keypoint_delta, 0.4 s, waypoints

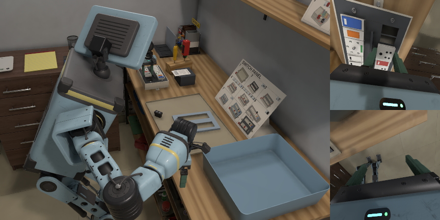R 87 833 749, 0 100 0, 13 0 -99, 110. L -82 955 1729, 0 100 1, -96 0 -28, 44. Base. Camera 1027, 2 59 81, 100 -4 0

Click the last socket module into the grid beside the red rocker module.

R500500500500501500500500500 L500509500510501502490501498 B500500500
